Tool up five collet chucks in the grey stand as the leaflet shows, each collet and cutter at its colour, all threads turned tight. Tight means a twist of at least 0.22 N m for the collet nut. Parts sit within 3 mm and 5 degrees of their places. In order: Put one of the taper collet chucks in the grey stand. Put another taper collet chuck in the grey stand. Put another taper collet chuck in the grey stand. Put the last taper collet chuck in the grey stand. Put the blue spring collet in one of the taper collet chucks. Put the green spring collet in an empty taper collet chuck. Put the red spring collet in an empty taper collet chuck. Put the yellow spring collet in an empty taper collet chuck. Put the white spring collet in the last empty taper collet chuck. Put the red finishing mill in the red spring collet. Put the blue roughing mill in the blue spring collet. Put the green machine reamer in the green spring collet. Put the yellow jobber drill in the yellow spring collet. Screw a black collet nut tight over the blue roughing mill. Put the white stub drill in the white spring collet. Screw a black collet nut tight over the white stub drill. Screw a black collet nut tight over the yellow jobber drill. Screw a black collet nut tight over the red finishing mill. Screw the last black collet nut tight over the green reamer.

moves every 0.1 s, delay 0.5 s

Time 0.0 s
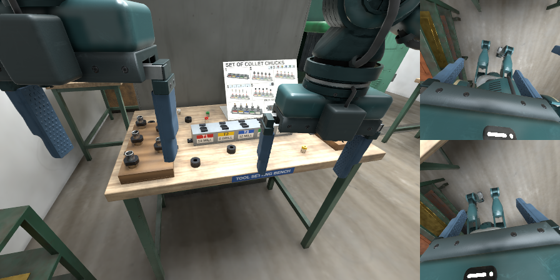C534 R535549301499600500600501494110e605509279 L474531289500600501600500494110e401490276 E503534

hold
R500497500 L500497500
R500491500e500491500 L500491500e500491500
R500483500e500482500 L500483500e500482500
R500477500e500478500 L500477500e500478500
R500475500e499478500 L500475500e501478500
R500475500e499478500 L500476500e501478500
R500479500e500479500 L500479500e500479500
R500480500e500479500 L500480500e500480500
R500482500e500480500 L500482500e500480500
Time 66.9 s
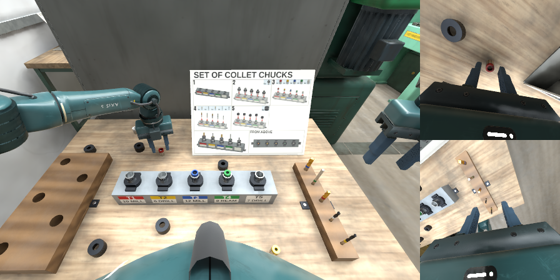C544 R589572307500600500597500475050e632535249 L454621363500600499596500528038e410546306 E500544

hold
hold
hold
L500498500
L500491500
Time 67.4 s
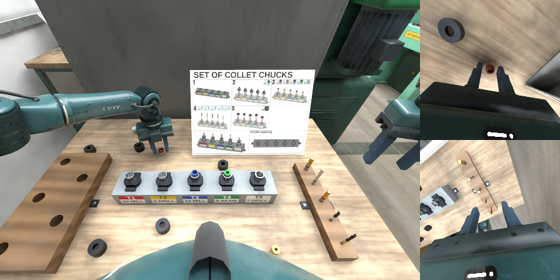C544 R589572307500600500597500475050e632535249 L454622363500600499596500528023e410546306 E500544

L499480500
L498468494e490479497
L497459486
L493462473
L490469461500500500500
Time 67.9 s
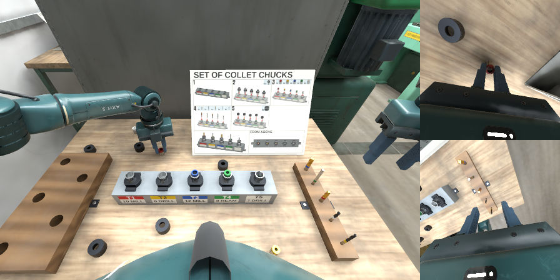C544 R589572307500600500597500475050e632535249 L454619363500600499596500528018e410545306 E500544

L488476454
L487480451
L487484451
L488487452
L490493461
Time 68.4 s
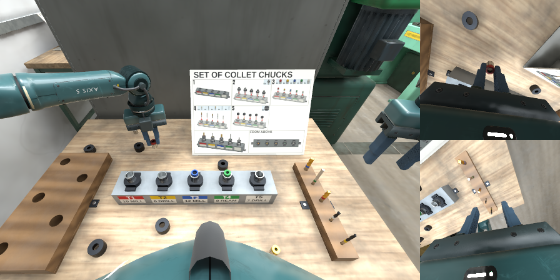C544 R589572307500600500597500475050e632535249 L451602352500600500596500528018e398534300 E500544

L493499472e487498484
L496504485
L499505495
R500500500 L500504499
L500502500
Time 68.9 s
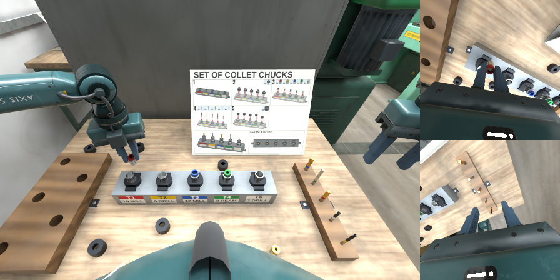C544 R589572307500600500597500475050e633535249 L444594325500600501596500528018e383531285 E500544

L500501500
hold
hold
L500504500
L501508500
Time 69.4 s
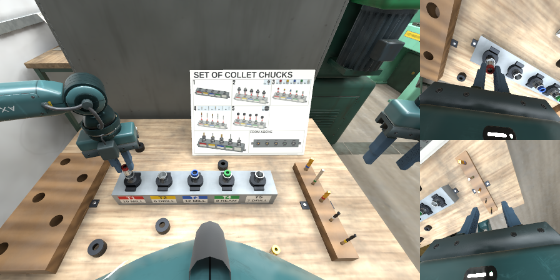C544 R589572307500600500597500475050e632535249 L444596323500600500596500528018e381531283 E500544

L501512500
L500513500
L500512499
L500508499
L500504499
hold
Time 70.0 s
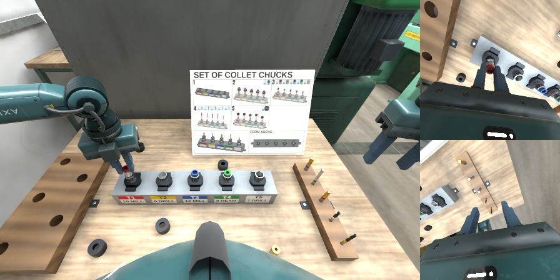C544 R589572307500600500597500475050e632535249 L444598323500600500596500528018e381532283 E500544

hold
L500502499499500500513
hold
hold
hold
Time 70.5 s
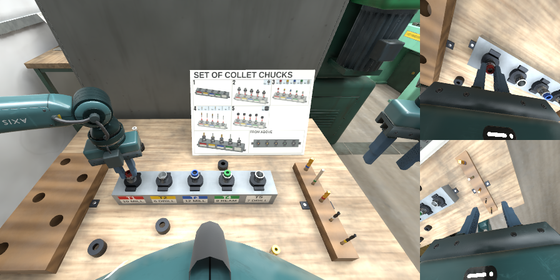C544 R589572307500600500597500475050e632535249 L444602323500600500596500528018e381534284 E500544

L501495500500500500507
L503488499
L514484495
L529485488
L540491483e520489521
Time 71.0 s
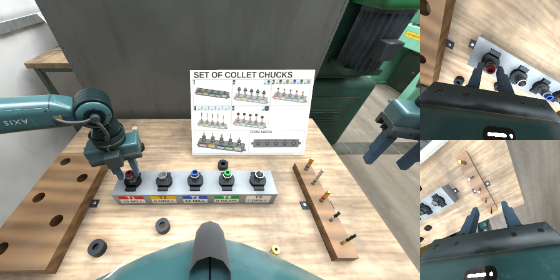C544 R589572307500600500597500475050e632535249 L444603322500600500596500528031e381534284 E500544

L545499480
L547504479500499500500
L547506479
L547507479
L547507480
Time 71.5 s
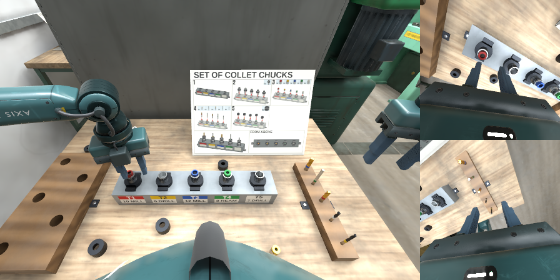C544 R589572307500600500597500475050e632535249 L457596317499600500596501528038e387530289 E500544

L547507480
L548507479e549501520
L548507479
L547507480
L547507479
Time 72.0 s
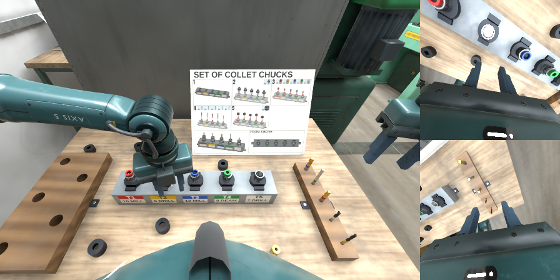C544 R589572307500600500597500475050e632535249 L481600306499600500596501529038e407530304 E500544

L547507479
L547507480
L547507480
L545510480
L543514481
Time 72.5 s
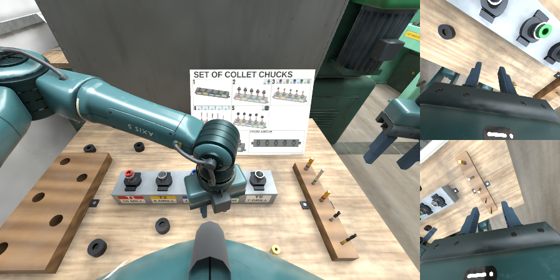C544 R589572307500600500597499475050e632535249 L509604293499600500596501529038e436532312 E500544

L533518486
L520519491
L509516496
L503510499
L500506500
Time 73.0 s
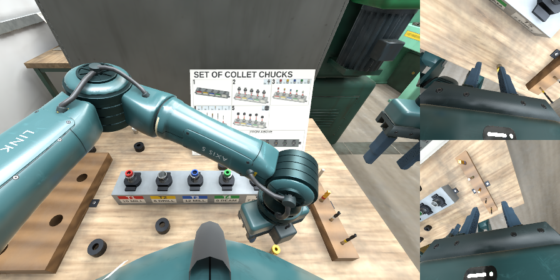C544 R589572307500600500597500475050e632535249 L532609284499600500596501529038e464538310 E500544

hold
hold
hold
L502505500
L504511500
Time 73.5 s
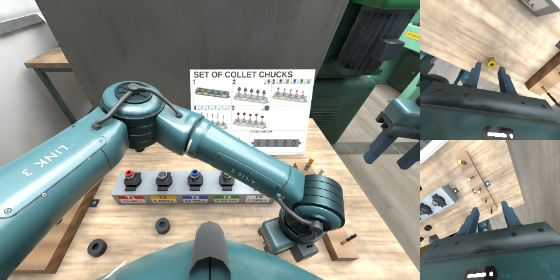C544 R589572307500600500597500475050e632535249 L537616281499600500596501529038e470542308 E500544

L504512499
L501510499
L500506500
hold
hold
L500500500500500500471
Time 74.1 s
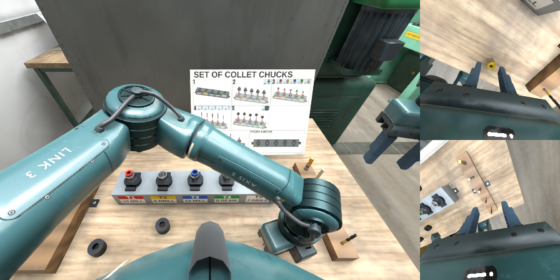C544 R589572307500600500597500475050e632535249 L538619281499600500596500529038e471545307 E500544

hold
hold
hold
hold
hold
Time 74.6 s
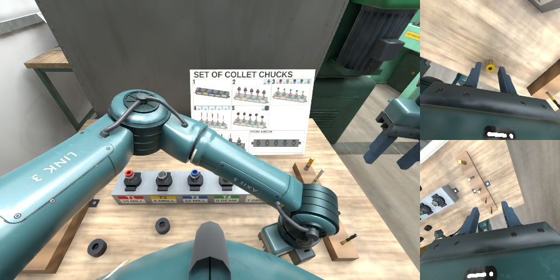C544 R589572307500600500597500475050e632535249 L539621281500600500596500529036e472545307 E500544

L500499500
L500492500
L499482501
L495471503
L489464506
L477468513
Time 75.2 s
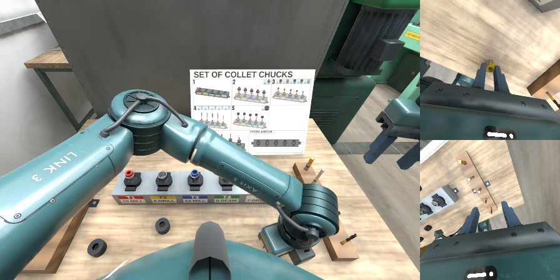C544 R589572307500600500597500475050e632535249 L539621281500600500596500529018e472545307 E500544

L466476520
L459484524
L456489525
L456492525
L456493525
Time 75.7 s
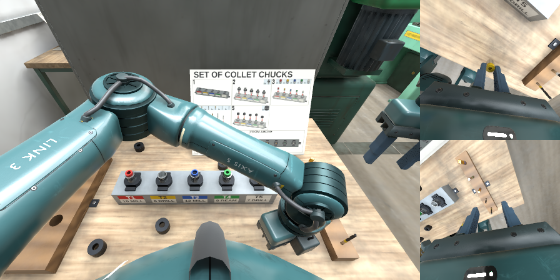C544 R589572307500600500597500475050e632535249 L531605285500600500596500529018e464537310 E500544

L456493525
L456492526e452490492
L456492526
L456492525
L456492525
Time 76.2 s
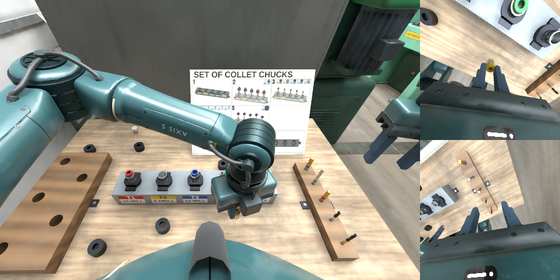C544 R589572307500600500597500475050e632535249 L510600298500600500596500529018e437532313 E500544

L456492525
L458494524
L460496523
L469499518
L479502512
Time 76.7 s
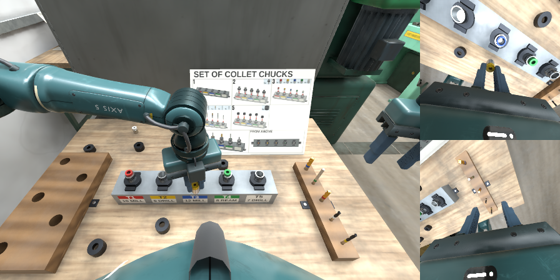C544 R589571307500600500597500475050e632535249 L486595312500600500596500529018e411529306 E500544

L490504506
L497505502
L500504500
hold
hold
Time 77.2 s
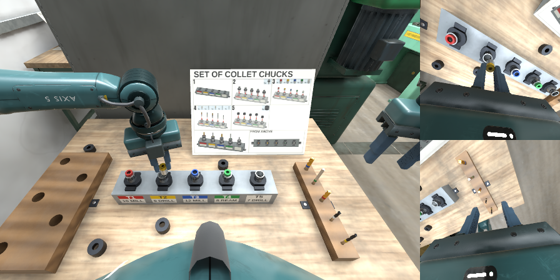C544 R589571307500600500597500475050e633535249 L467594322500600500596500529018e397530298 E500544

hold
L500504499
L501508499
L501511499
L501516499499499500500e502503502
L500519500
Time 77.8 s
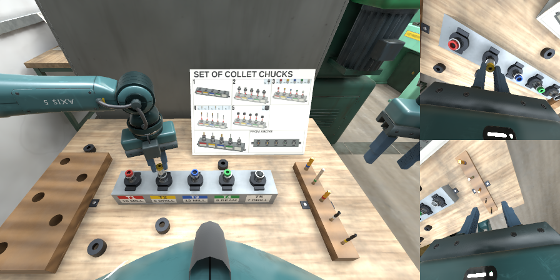C544 R589571307500600500597500475050e632535249 L466595323500600500596500529018e396531298 E500544

L498519503
L498514504
hold
L499501501501500500500
hold
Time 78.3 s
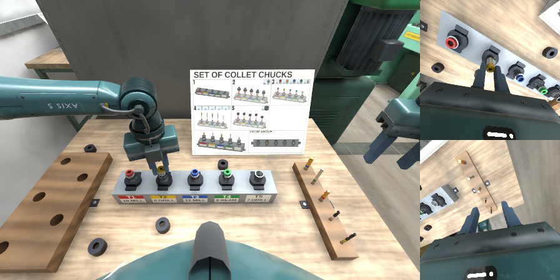C543 R589571307500600500597500475050e632535250 L467599322499600499596501529018e397532299 E500544

R500500501500501500480 L499501501500500500513
R498498501499502501500
R495499502497503502500e499494504
R489512504493507503500
R483526505489512505500
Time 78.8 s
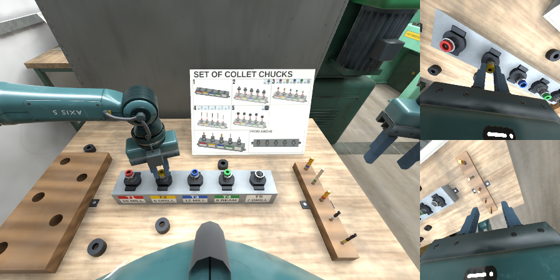C544 R589571307500600500597500475050e632535249 L466602322500600499596500529018e397533298 E500544

R481535505487514505500
R481538505488513505500 L500499501500500500507
R487541503491509503500 L498493504501500500500
R493542501495505502500 L494488510502500501500
R497535501 L485489523503500501500
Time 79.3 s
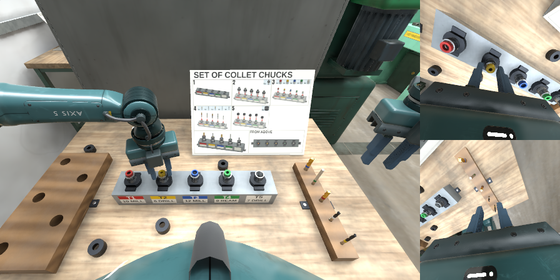C544 R584577309495599490593501464030e631534255 L466603322500600499596501529031e397534298 E500544

R499526500 L477494537505500501500
R500515500 L472501544506500502500
R500508500 L471506546506500502500
L471508546506500502500
R500501500 L471508546506500502500
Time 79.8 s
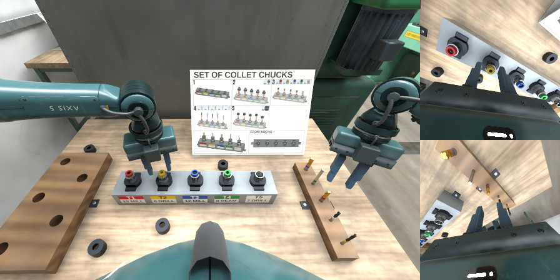C544 R578598311487596477587500450030e629538263 L463599328499600502596501529038e395532297 E500544

L471508546507500502500
L471508546507500502500
L471508546507500502500
L471508546507500502500
L472508546507500502500
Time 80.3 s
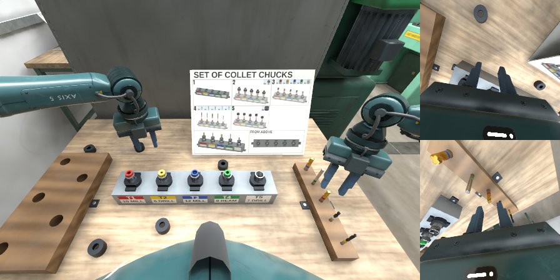C544 R578602311487597477587500451030e629539263 L447601353496599512595500530038e394535297 E500544

L472508546507499502500
L473512544506500502500
L476517540506500502500
L483519528505500502500
L491519516
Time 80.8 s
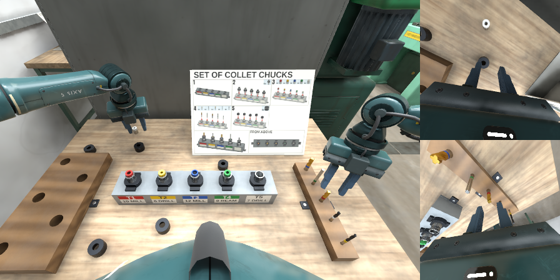C544 R578603311487597478587500451030e629539263 L432605378492597524595500530038e399539300 E500544

L496514508
L499509503
L501504501501500500500
L501502500
hold
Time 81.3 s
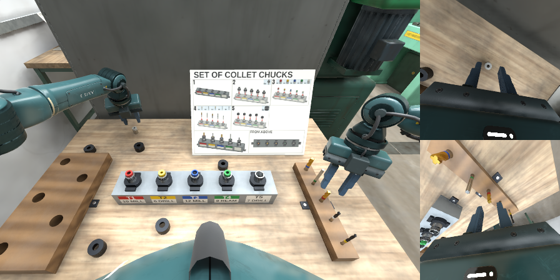C544 R578603311487597478587500451030e629539263 L420614396490594531595500530038e410547306 E500544

hold
hold
R501505501 L500505498
R502510501 L500510496
R501515500 L500512497
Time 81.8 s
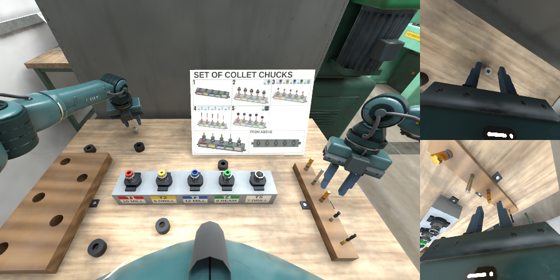C544 R578603311487597477587500451030e629539263 L420616396490594532595500530038e412549306 E500544

R500517500 L500510499500500500471
R500515500e499500504 L501506500
R500510500
R500504500 L500500500
hold
hold
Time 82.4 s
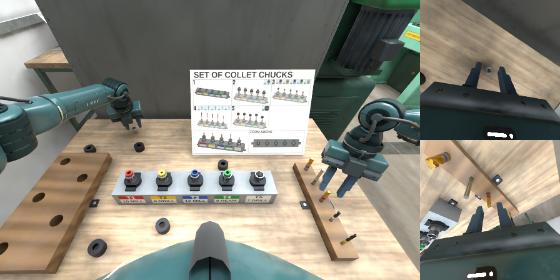C544 R579608311487597477587500451030e628540264 L420620395490594532595500530038e411551306 E500544

R500500500500500500470
hold
hold
hold
hold
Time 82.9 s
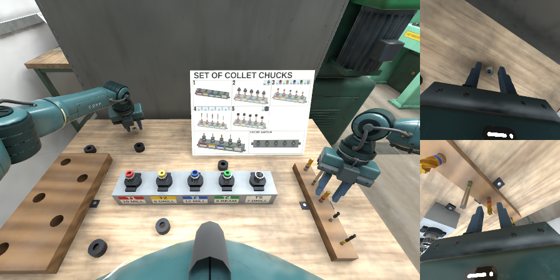C544 R578612311487597477587500451030e628541264 L420622395490594532595500530031e412551306 E500544

hold
hold
hold
L500491500
L501481500
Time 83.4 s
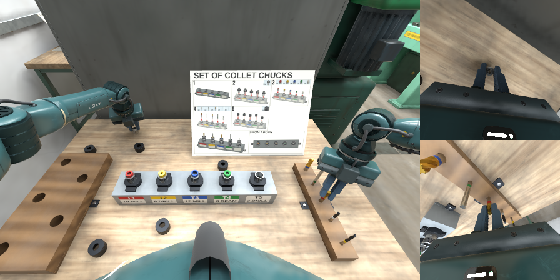C544 R578612311487597477587500451008e628541264 L420622395490594532595500530017e412551306 E500544

L504470497
L511464493
L524468485
Re501500500 L536478478e490479495
L542486474
L544492472
L545495472
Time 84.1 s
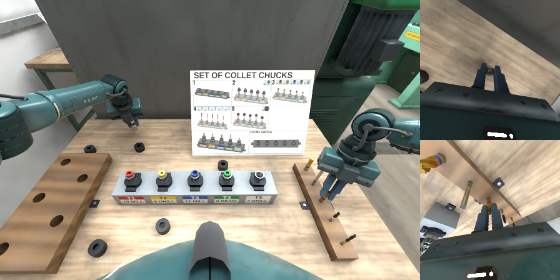C544 R578612311487597477587500451008e628541264 L422612394490594532595500530017e407545305 E500544

L545495472
L545495472
L545494472
L546494472
L545494472
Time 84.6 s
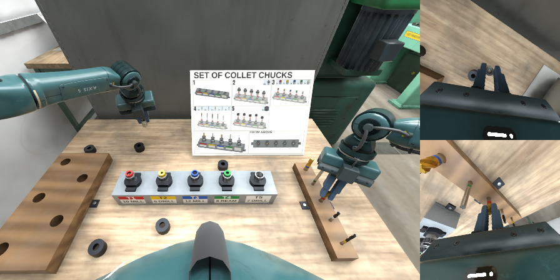C544 R578612311487597477587500451008e628540264 L442602381489594533595500530017e405536304 E500544

L544495472
L544495472e525492508
L545495473
L545494473500500500500
L545494472
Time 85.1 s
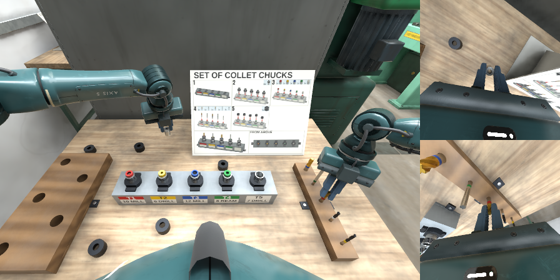C544 R578612311487597477587500451008e628540264 L467600366489594532595500530017e413533307 E500544

L544494472
L544494472
L545494472
L545495472
L545495472
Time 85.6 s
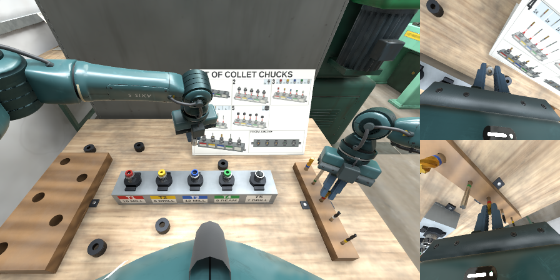C544 R578611311487597477587500451008e628540264 L491596350489594533595500530017e429530311 E500544

L543496473
L540497475
L532500480
L523503486
L511505493
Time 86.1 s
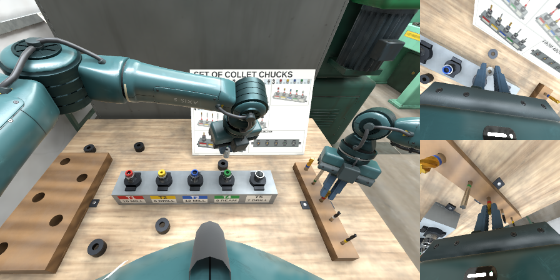C544 R578611311487597477587500451008e628540264 L516593334489594532595501530017e450529312 E500544

L504505498
L500503500
L500502500
hold
hold
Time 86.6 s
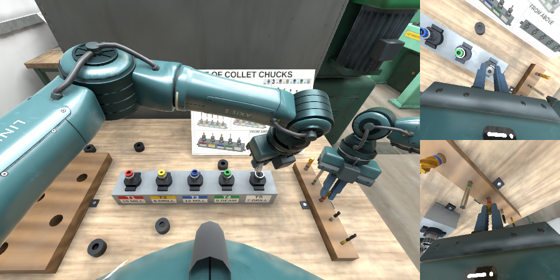C544 R578611311487597477587500451008e628540264 L533593324489594533595501530017e465530309 E500544

hold
L500502500
L500505500
L500508500
L500509499
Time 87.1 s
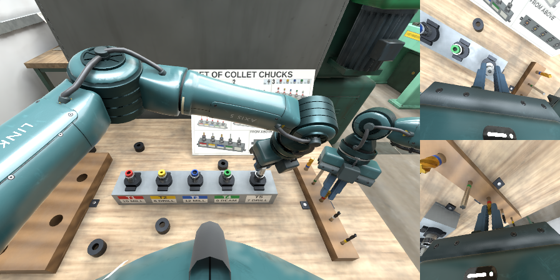C544 R578611311487597477587500451008e628540264 L534595324489594533595500530017e465530309 E500544

L500510499
L500512499
L500509499
L500506498
hold
L500502498
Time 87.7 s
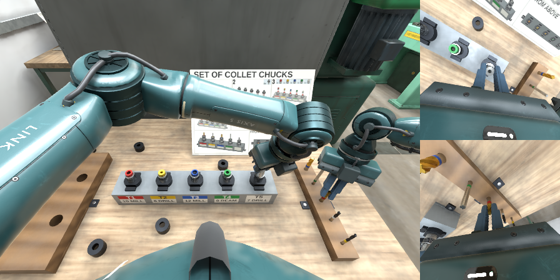C544 R578611311487597477587500451008e628540264 L533598324489594533595500531017e466533309 E500544

hold
hold
L500502498499500500513
hold
hold
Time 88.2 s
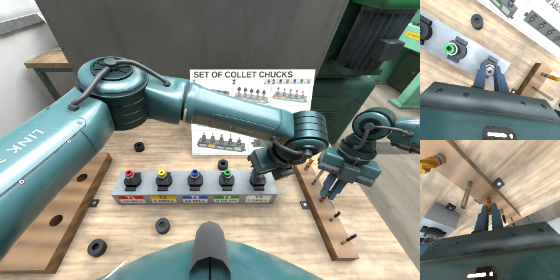C544 R578611311487597477587500451008e628540264 L533601324489594533595500530017e466534309 E500544

hold
L501495500500500500520
L500486500
R500495500 L499475500
R500486501 L496464500
R499473501500501500500 L486462499499500500500
R497460501 L470469498498500499500
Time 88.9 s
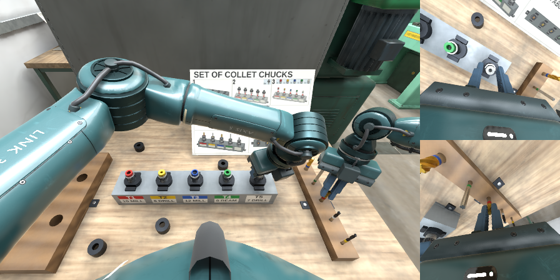C544 R578611311487597477587500451008e628540264 L533602323489594532595500530035e466534309 E500544

R485459501500503499500 L458479496497500499500
R468467502500507499500e492488517 L452487495497500499500
R455477504500510499500e487485526 L449492495497500499500
R448487504501511499500 L448495494496499499500
R446492504501512499500 L448496494496499500500
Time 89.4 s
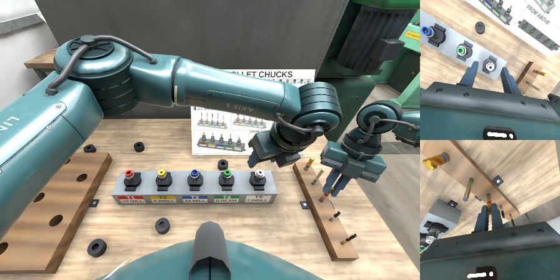C544 R578602311486597478587501450008e629538263 L529586323490594532595500530050e457525310 E500544

R445494504501513500500 L448495494496500500500
R445494504501513500500 L447496494496500499500
R445494504500512500500e471490533 L448496495496500499500
R445494505500512501500e466488532 L448495494496500500500
R446495505501512501500 L448495494496500500500
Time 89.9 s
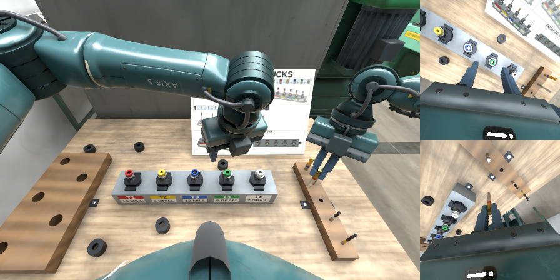C544 R557588313486597481578499437008e621532277 L503579320492596526595499531050e429522310 E500544

R445495504501512500500 L448495494496500499500
R445494505501513500500 L449495495497500499500
R445494505501513500500 L448496494497500500500
R445494505501512501500e454491519 L448495494496499500500
R445494504501512501500e453490515 L449495494496499499500
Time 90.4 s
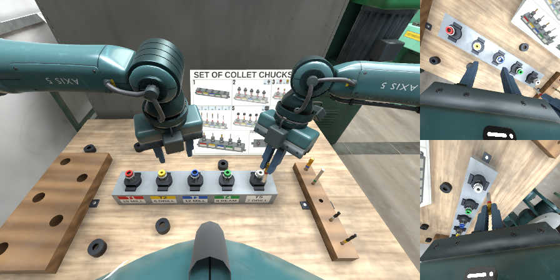C544 R527585315482597485561499421008e603527295 L474577317494598520595500530050e399524298 E500544

R446494504500512501500e453493512 L449495495497500499500
R446494505500512501500e452495509 L448495495497500500500
R446495505501513501500e451494505 L449494495496500500500
R445495505501513502500e450496502 L449495494496500500500
R445494505500512502500e450496498 L449495494497500499500
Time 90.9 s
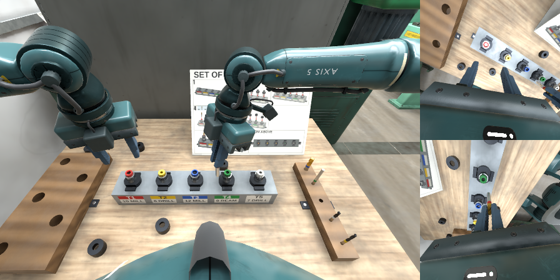C544 R497582317480597490541499409008e578522307 L446574314496599513595499531050e377530276 E500544

R446496505500512502500e449499495 L448495494497500499500
R447500506501512501500 L448495494496500500500
R456506505501510501500 L452496495496500500500
R470513503501507501500 L458499496497500500500
R484514503 L469503497498500500500
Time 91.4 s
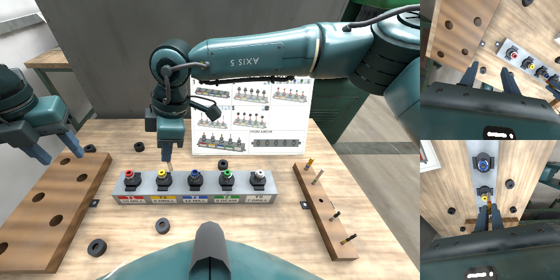C544 R466579320476597494518499402008e550520310 L417571311498600507595499530050e366535253 E500544

R495511502500501501500 L483506498
R500507501 L494507499
hold
hold
hold
